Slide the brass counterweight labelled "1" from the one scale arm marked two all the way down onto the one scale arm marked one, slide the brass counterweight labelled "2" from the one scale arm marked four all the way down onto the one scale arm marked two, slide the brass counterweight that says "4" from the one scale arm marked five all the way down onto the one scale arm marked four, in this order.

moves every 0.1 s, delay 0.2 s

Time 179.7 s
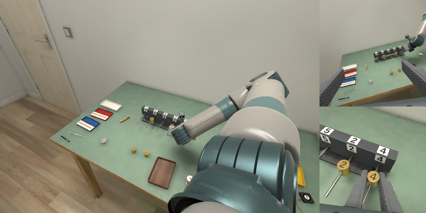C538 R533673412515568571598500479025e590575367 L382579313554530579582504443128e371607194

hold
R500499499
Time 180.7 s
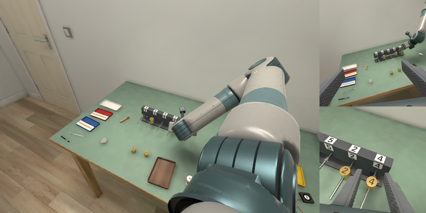C538 R533662411514568572598500480050e584555372 L382579313554530579582504443128e370607194

R500453493
R501464495
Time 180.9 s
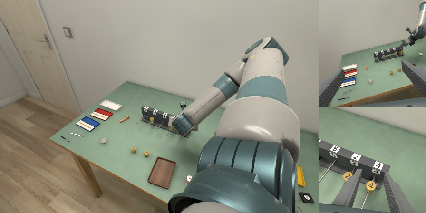C538 R532655410514568572598501480050e581547374 L382579313554530579582504443128e370607194

R502477496
hold
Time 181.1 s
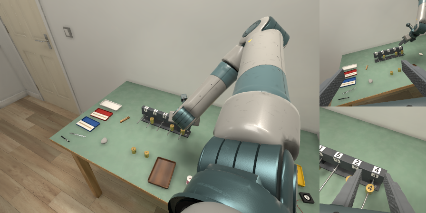C538 R532646409514568572598501480050e576535374 L382579313554530579582504443128e371607194

hold
hold
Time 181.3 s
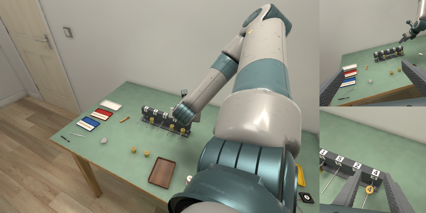C538 R532642409515568571598500480050e574529374 L382579313554530579582504443128e371607194

R500498499
hold
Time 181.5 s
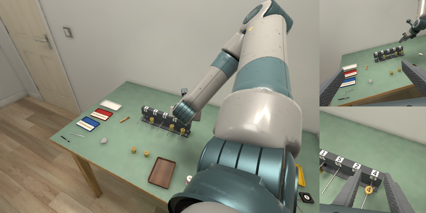C538 R533641409515569571598500480050e574528373 L382579313554530579582504443128e370607194

hold
hold
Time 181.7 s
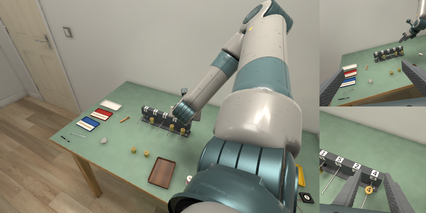C538 R532641409515569571598500480050e574528373 L382579313554530579582504443128e370607194

hold
hold
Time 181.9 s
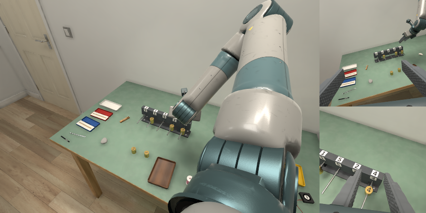C538 R532641409515569571598500480050e574528373 L382579313554530579582504443128e370607194

hold
hold
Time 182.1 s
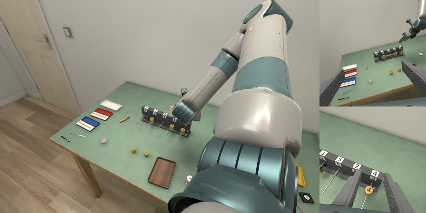C538 R532641409515569571598500480050e574528373 L382579313554530579582504443128e370607194

done
